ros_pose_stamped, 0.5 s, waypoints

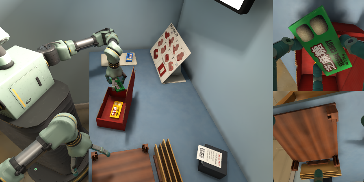R 500 -146 155, 18 8 -98, 16 98 11, 142, tips 0 -82 147, 71 41 147, -70 41 147. L 409 292 135, 0 0 -100, 67 75 0, 61, tips 0 46 146, 30 -19 145, -29 -19 146. Base. Camera 750 -346 870, -20 64 -74, 93 36 5
right_pose: {position: {x: 0.5001, y: -0.1465, z: 0.1553}, orientation: {x: 0.086, y: 0.991, z: 0.050, w: 0.087}}
right_gripper: {position: 0.1421}
right_thumb: {thumb_x: 0.0000, thumb_y: -0.0823, thumb_z: 0.1465}
right_index: {index_x: 0.0705, index_y: 0.0406, index_z: 0.1467}
right_middle: {middle_x: -0.0705, middle_y: 0.0408, middle_z: 0.1465}
left_pose: {position: {x: 0.4093, y: 0.2921, z: 0.1347}, orientation: {x: 0.356, y: 0.934, z: -0.001, w: 0.001}}
left_gripper: {position: 0.0609}
left_thumb: {thumb_x: 0.0000, thumb_y: 0.0458, thumb_z: 0.1464}
left_index: {index_x: 0.0295, index_y: -0.0189, index_z: 0.1451}
left_middle: {middle_x: -0.0289, middle_y: -0.0188, middle_z: 0.1455}
base: {forward: 0.0000, left: 0.0000, turn_left: 0.000}

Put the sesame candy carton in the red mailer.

right_pose: {position: {x: 0.5003, y: -0.1471, z: 0.1551}, orientation: {x: 0.086, y: 0.991, z: 0.050, w: 0.088}}
right_thumb: {thumb_x: 0.0000, thumb_y: -0.0826, thumb_z: 0.1468}
right_index: {index_x: 0.0700, index_y: 0.0404, index_z: 0.1469}
right_middle: {middle_x: -0.0699, middle_y: 0.0404, middle_z: 0.1467}
left_pose: {position: {x: 0.4459, y: 0.1956, z: 0.1191}, orientation: {x: 0.631, y: 0.776, z: -0.001, w: 0.001}}
left_gripper: {position: 0.0460}
left_thumb: {thumb_x: 0.0000, thumb_y: 0.0330, thumb_z: 0.1445}
left_index: {index_x: 0.0295, index_y: -0.0109, index_z: 0.1441}
left_middle: {middle_x: -0.0257, middle_y: -0.0092, middle_z: 0.1435}
base: {forward: 0.0000, left: -0.0001, turn_left: 0.000}
